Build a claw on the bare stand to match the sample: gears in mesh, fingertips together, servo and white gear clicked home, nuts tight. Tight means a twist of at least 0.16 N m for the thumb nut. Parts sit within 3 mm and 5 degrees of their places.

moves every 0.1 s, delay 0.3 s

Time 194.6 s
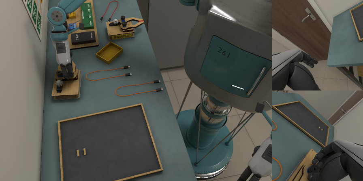C554 R430682407500600500508501400019t515530625i524564625m507564625e479609469 L577666299500600500562500578096t515512623i521394624m504394625e651660307

R500501501500507500500t502520494i499495498m499495497
R500500501500516500500t503530489i498490496m499491495
R500500500500524500500t503529488i498487495m499488494
R500500500500529500500t503528489m500487494
R500500500500530500500
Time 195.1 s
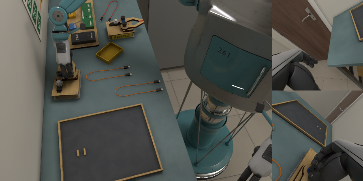C554 R430682407500600500497500400015t515532624i524562625m506562625e480608471 L577666299500600500562500578096t515512623i521394624m504394625e651660307

R500500500500531500500
R500500500500531500500
R500500499500530500500
R500500499500530500500
R500500500500531500500
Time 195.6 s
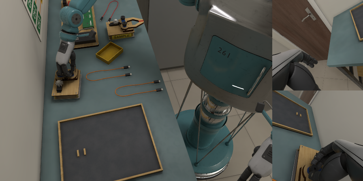C554 R430682407500600500446500416014t515533624i524561625m507562625e484606478 L577666299500600500562500578096t515512623i521394624m504394625e651660307

R500500500500536500500
R500500500500541500500
R499500499500546501500
R499500500500551501500
R499499500500549500500t505528488
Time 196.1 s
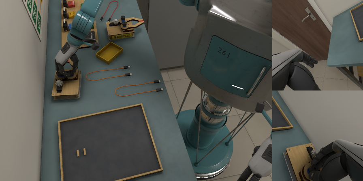C554 R431682407501600500408501462014t514533624i524561625m507562625e483606477 L577666299500600500562500578096t515512623i521394624m504394625e651660307

R499499500500540500500
R499499500501526500500e490504480
R499499500501513500500
hold
Rt508528489
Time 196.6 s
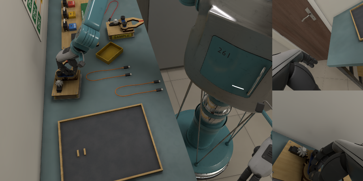C554 R431682406500600499405500532014t513533624i524561625m507562625e477611465 L577666299500600500562500578096t515512623i521394624m504394625e651660307

hold
R499500501500501500500
R499500501500507500500
R499499500500514500500
R499499500501521499500
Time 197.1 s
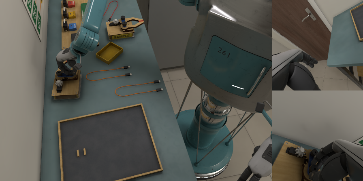C554 R430682406500600500407500536014t514532624i524561625m507562625e476611464 L577666299500600500562500578096t515512623i521394624m504394625e651660307

R499500500501524499500
R499500501501523500500
R499499501500519500500t509528488
R499499501500512500500
hold
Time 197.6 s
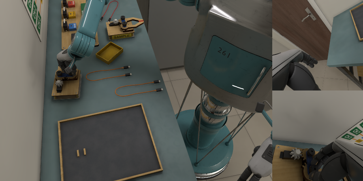C554 R430682406500600500424500564014t513533624i525561625m507562625e473613456 L578666299500600500562500578096t515512623i521394624m504394625e651660307

hold
R499500501501507500500t511529488m498486494
R499500501500515499500
R499500501500522499500
R500500502501525499500
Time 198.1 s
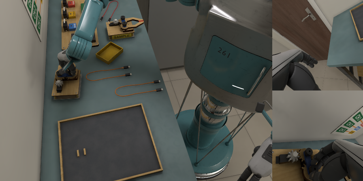C554 R430682406499600500432500574014t513533624i525561625m507562625e473614453 L578666299500600500562500578096t515512623i521394624m504394625e651660307

R500499502501523500500
R500499502501519500500
R501500502500511500500
hold
hold
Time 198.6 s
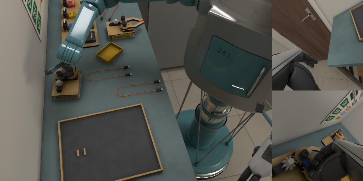C554 R430682406499600500464500593013t516533624i525560625m506562625e471617445 L577666299500600500562500578096t515512623i521394624m504394625e651660307

R501500502501496499500t506521492i497491497m500489495
R501500502501492499500t502507498i499497499m500496499
R501500502500494499500t500499500i500501500m500501500
R501499502t500499500
R501497501t500499500i500502500m500502500
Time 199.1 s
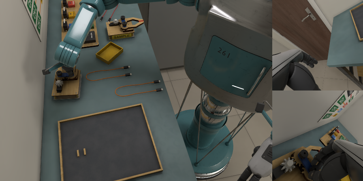C554 R430682406499600500461500592014t516532624i524561625m506562625e471617446 L577666299500600500562500578096t515512623i521394624m504394625e651660307

R500494500i500502500m500503500
R500487500t500495499i500506500m500506500e499492501
R500479500t500489499i500511500m500511500
R501469500500499500500t500488500i500512500m500511500
R504463501500497500500
